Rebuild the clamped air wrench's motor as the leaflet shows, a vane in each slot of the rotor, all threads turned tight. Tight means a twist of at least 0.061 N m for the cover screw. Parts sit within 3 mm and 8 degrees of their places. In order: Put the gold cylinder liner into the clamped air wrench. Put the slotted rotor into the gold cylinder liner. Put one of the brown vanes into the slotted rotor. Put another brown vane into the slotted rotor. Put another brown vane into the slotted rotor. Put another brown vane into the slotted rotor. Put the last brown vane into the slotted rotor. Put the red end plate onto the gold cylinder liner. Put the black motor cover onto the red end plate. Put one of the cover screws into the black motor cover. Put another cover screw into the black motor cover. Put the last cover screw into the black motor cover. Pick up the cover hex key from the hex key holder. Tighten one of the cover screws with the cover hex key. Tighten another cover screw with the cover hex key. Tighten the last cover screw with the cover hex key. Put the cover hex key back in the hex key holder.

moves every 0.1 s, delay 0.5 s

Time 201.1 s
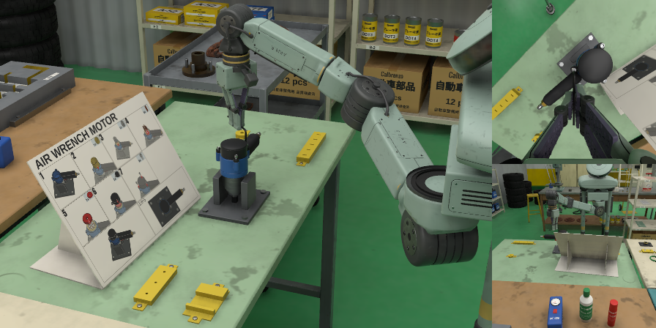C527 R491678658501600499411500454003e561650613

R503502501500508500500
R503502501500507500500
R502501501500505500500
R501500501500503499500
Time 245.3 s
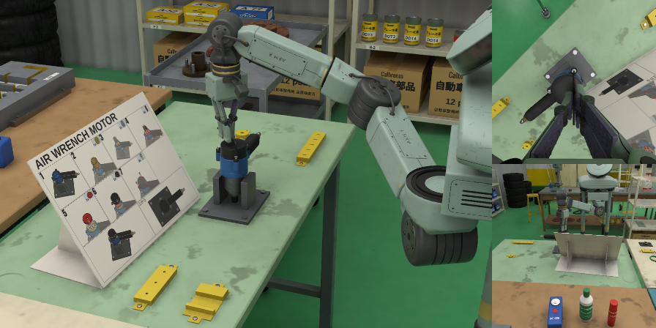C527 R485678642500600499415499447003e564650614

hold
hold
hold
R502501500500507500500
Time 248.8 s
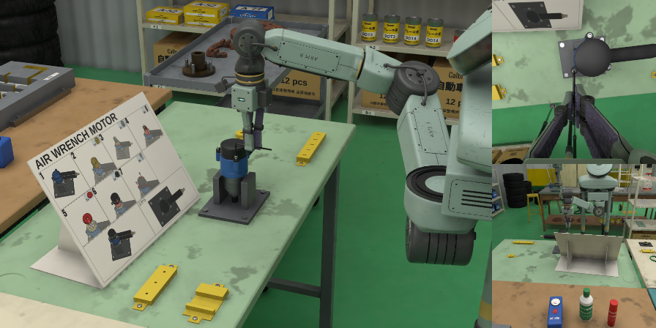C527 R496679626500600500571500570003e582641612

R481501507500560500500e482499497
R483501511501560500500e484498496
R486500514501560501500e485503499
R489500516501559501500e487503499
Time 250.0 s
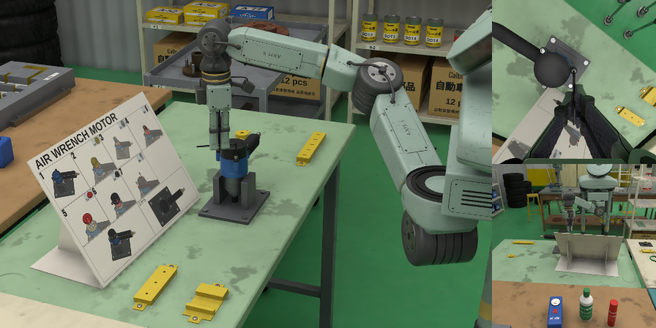C527 R480679633500600499507499400003e564638609

hold
R500499499500497500500
R500498497500492500500
R500496496500487500500
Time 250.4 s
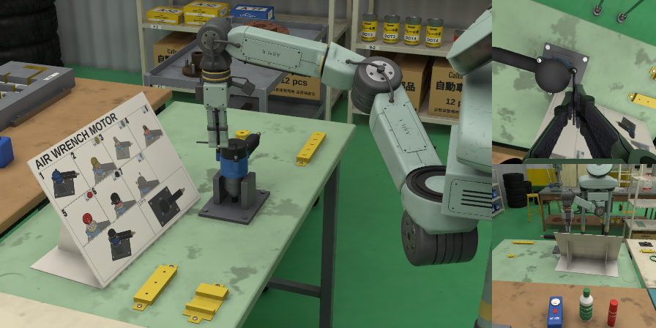C527 R480679634500600499494499400003e564638608

R501496494500482500500
R501498490500472500500
R502500487500461500500
R506500484500451500500
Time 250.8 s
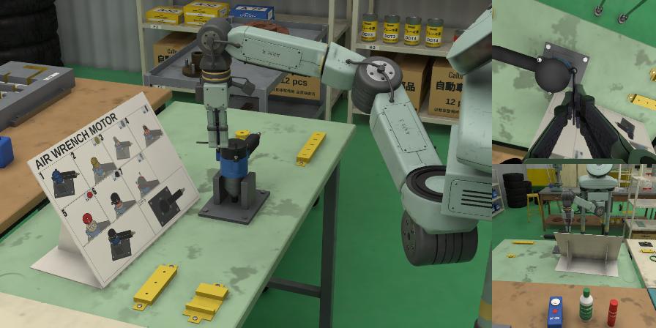C527 R480679633500600499501499400003e564638608

R510500483500446500500
R515500485500443500500
R517500490499442500500
R519500494499442500500
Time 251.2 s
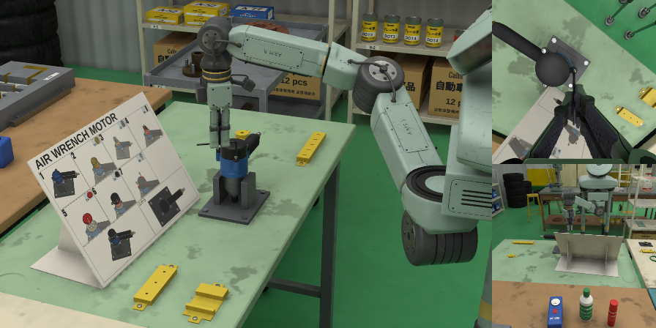C527 R480678630500600500537500407003e565638609

R521500497500442500500
R521500501500442500500e516517508
R520500506500441500500e514515507
R517501510500442499500e514504502
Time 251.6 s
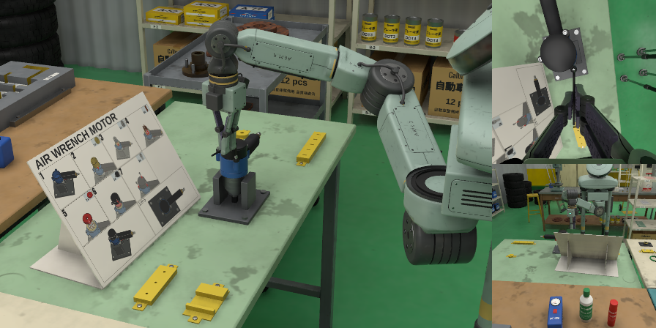C527 R487678624500600500596500471003e572641612

R516500513500441499500e512502501
R513500515500442500500e510497499
R510500519500441500500e507500500
R505499520500442500500e500503501
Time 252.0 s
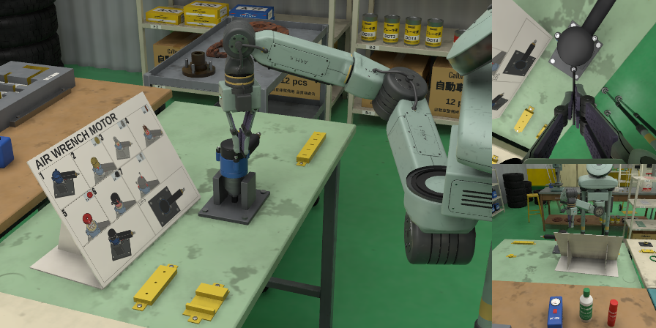C527 R494678624499600500591501541003e579648615

R501500521500441500500e496501500
R496501520501442500500e492500500
R492500519501441500500
R488500517500441500500e484499499
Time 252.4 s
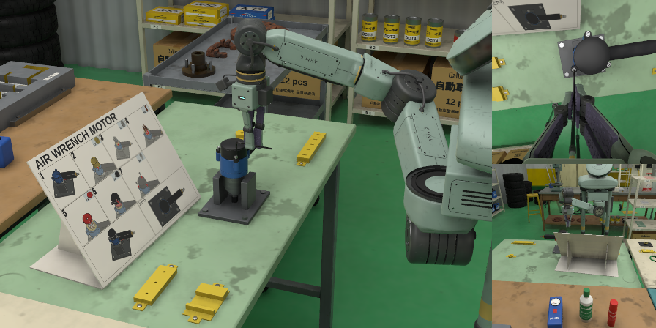C527 R500677631500600500521500598003e583647615

R485501515500441500500e483497497
R483499512501441501500
R481500507501442501500
R479500504500440500500
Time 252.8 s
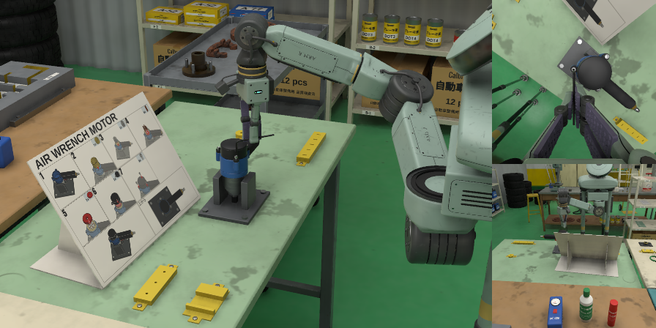C527 R498678639500600499443501582003e580648615

R480500499500442500500
R483500496501450501500
R486500494501458501500
R490500495500469500500
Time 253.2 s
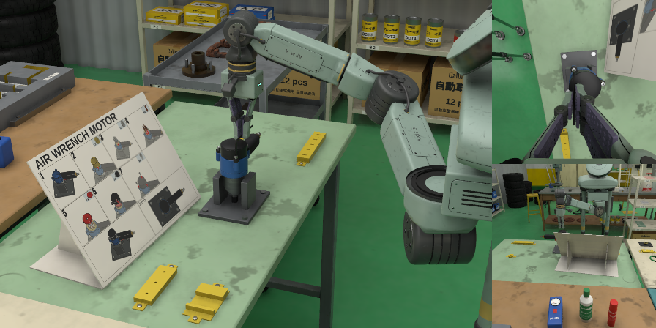C527 R492678644500600499403500523003e571649614

R493500496500479500500
R497500498500488500500
R498500498500493500500
R499500499500497500500
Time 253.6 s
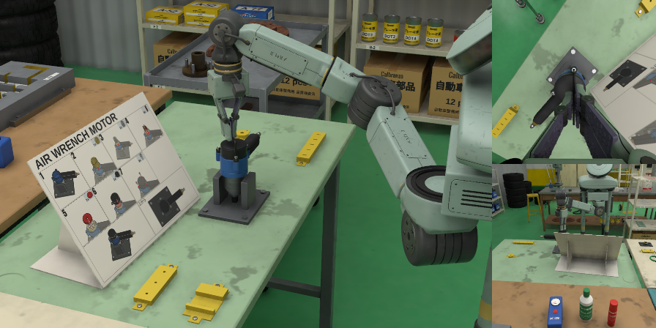C527 R485678643500600500412500453003e564650614

hold
hold
R502501500500502500500
R503502499500504500500e507496500
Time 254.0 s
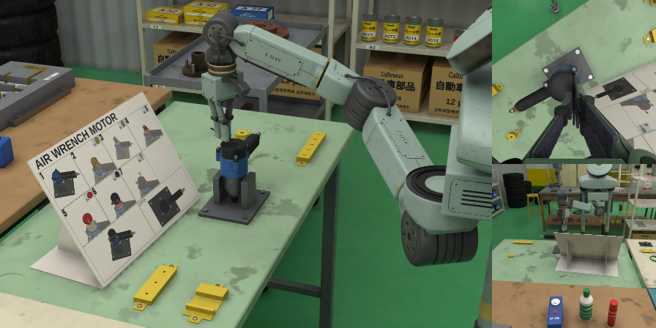C527 R483678641500600499425500434003e561650613

R503502500500506500500e507493499
R502501501500506500500
R502501502500507500500
R502501501500507500500
R502501501500507500500
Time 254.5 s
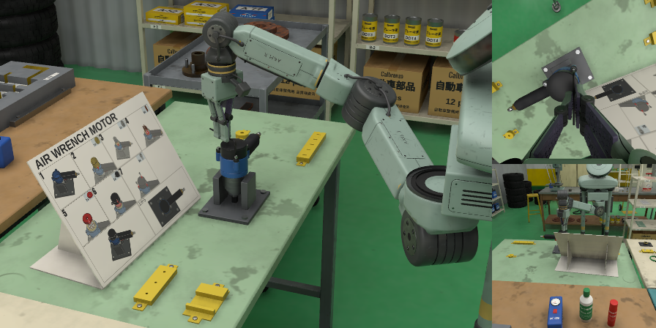C527 R483678641500600500424500435003e563650613

R502502501500507500500
R502501501500506500500
R501501501500504500500
hold
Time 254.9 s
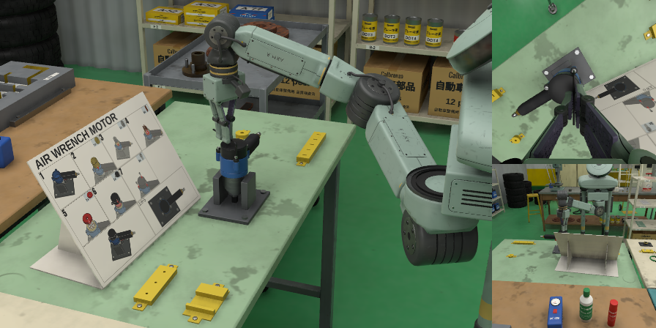C527 R484679642500600500418500443003e564649613

R500500500
hold
hold
R503500501500510500500
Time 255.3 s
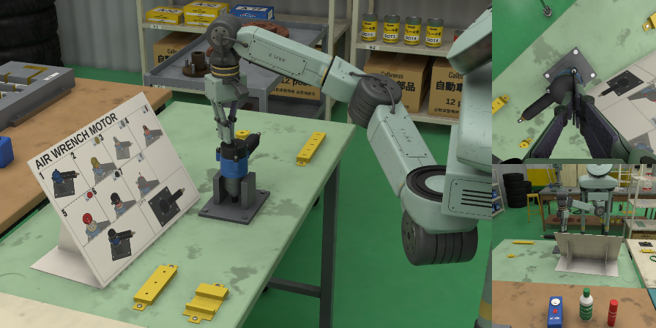C527 R485679642500600500413500451003e565649614

R507500503500522500500
R512500503500536500500e514492499
R516500502500546500500e518493500
R519500499500554500500e521492500
R519501496499559499500e523491498
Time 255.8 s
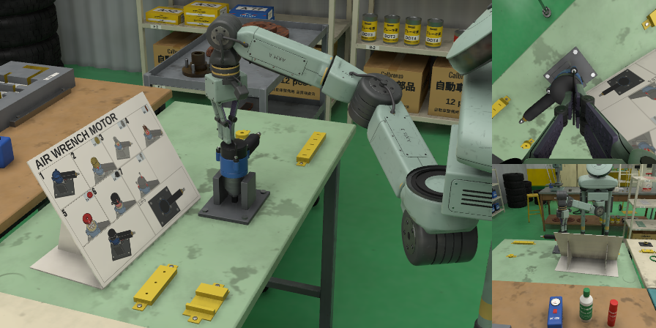C527 R485679642500600500412500452003e565649614

R518501492499560499500e522489497
R516501488499561499500
R513500485500559499500e519491496
R510501483499559499500e514497498
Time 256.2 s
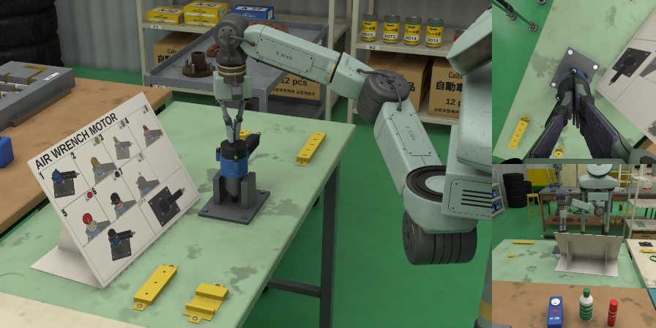C527 R491679643499600500401499515003e572646614

R506501481499558499500e509506502
R502500480499559499500e505503501
R497500481499558499500e501505502
R493500482499559499500e497500500
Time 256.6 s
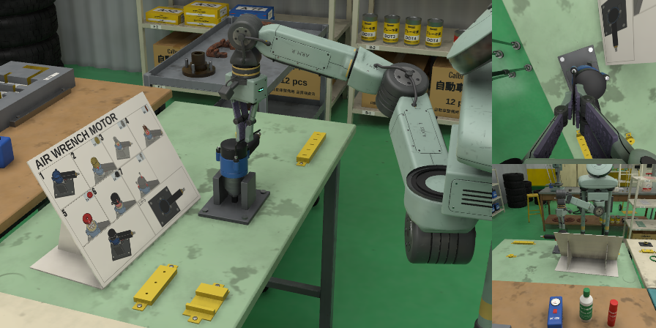C527 R497679640499600500438499578002e582642612

R490501483499559500500e494500500
R486501485500560500500e491499499
R483501488500562500500e488494497
R481501492499561500500e486488494
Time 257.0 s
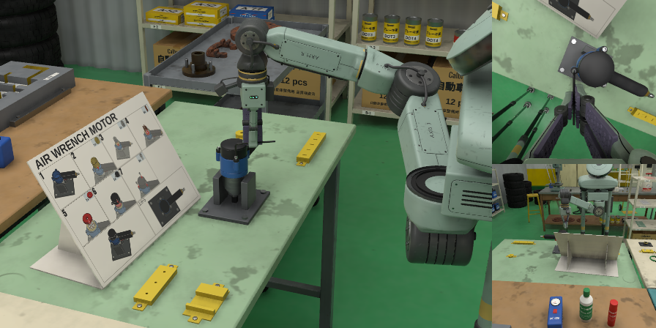C527 R499679631500600500525499597003e584642613

R480501496500562501500e484494496
R480501501500561500500e482500498
R480501505500561500500e481497496
R482500509500560501500e482502499
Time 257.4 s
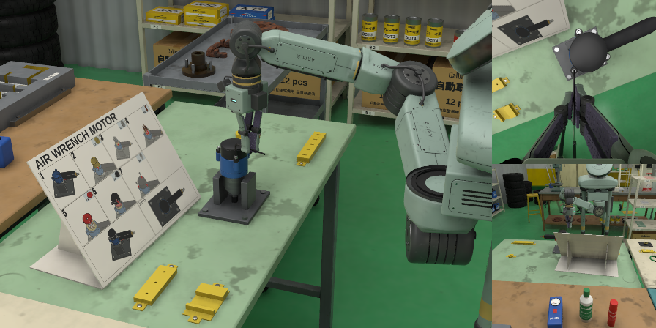C527 R494679625501600500589499546003e580641612

R484501513501561501500e484504499
R487501517500562500500e486500497
R491501517501556500500e491494494
R496501515501546500500e496494495
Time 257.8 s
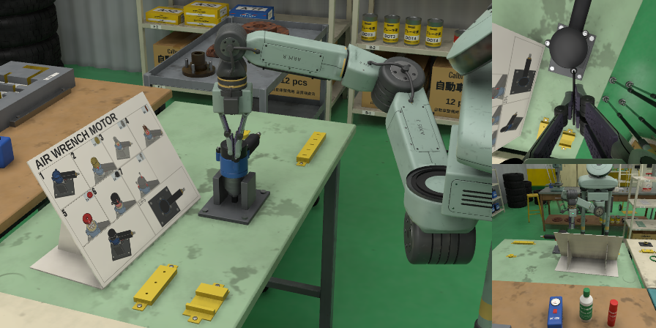C527 R487679624501600500596499471003e572638610

R498501512501536500500e498496496
R500501508501524500500e500499499
R501501505501514500500e501499500
hold
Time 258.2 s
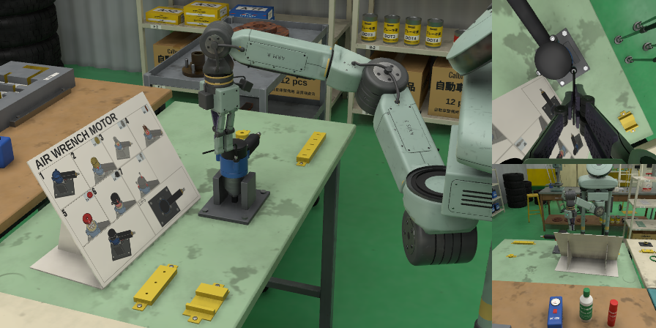C527 R481679629501600499541498409003e565638609

hold
hold
R501499499500496500500
R500498498500492500500
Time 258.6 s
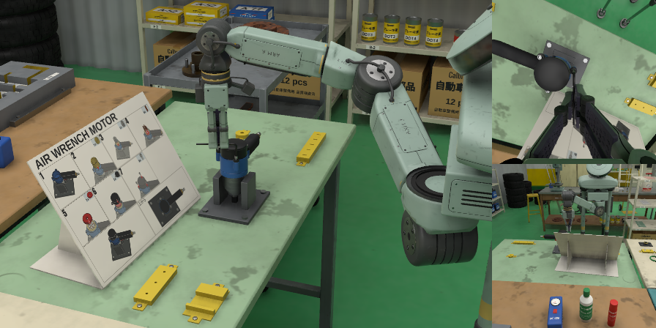C527 R480679634501600500495500400003e564637608

R501496496500487500500
R500496494500482499500
R502497490500471500500
R503500486500460500500
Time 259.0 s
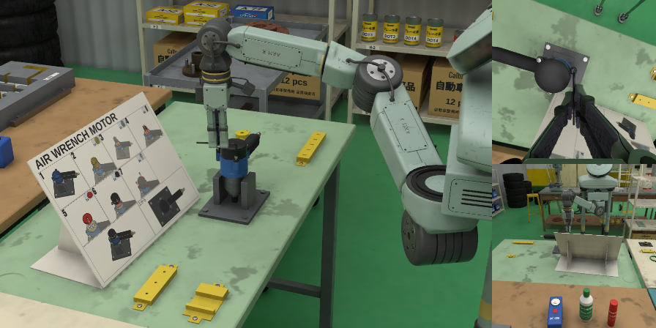C527 R480679634500600500497500400003e564637608

R506500484500451500500
R510500484499445500500
R514500485499442500500
R518500489499441500500
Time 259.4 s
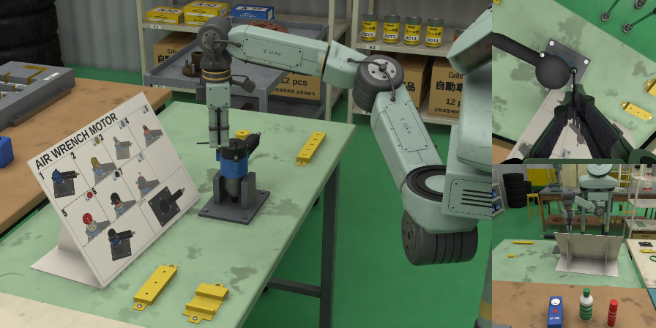C527 R480678630500600500529500404003e565637608

R520500493500441500500
R520500498500442500500
R520500502500442500500
R520500506499441499500e512519508
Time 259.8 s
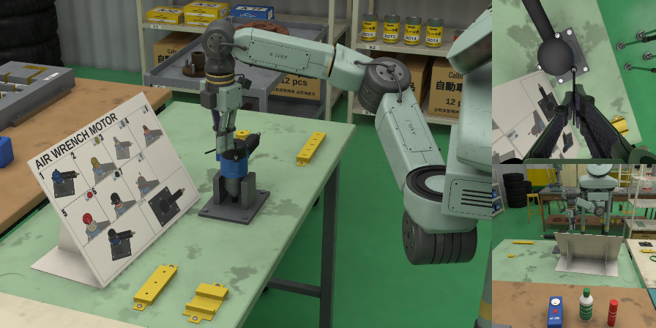C527 R485678624500600500588500452003e570640611

R518501509500442499500e513511504
R515501513500443500500e513503501
R513499516500442500500e510500500
R510499519500441500500e506499500
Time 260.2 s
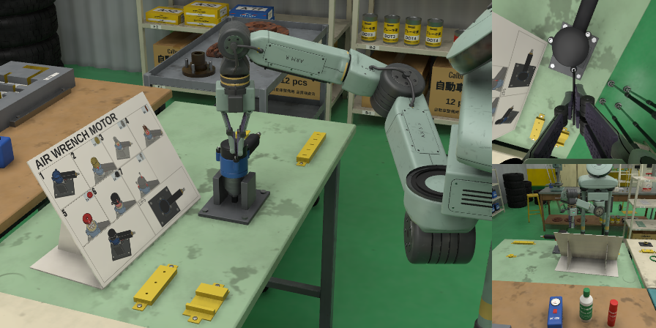C527 R492678623499600500597500522003e578645614

R505500520500441500500e501502501
R500500520500442500500e495500500
R496501520501442500500e492498499
R492500519501442500500e487501500
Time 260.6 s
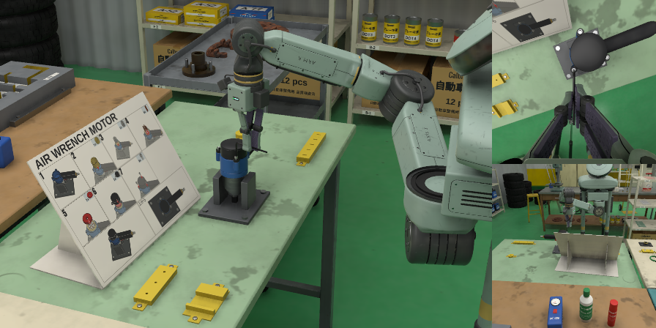C527 R499678628500600500550500587003e583648615

R489499517501440500500e482506502
R485501515500441500500e481501499
R483501512500441500500e481495496
R481500508500441501500
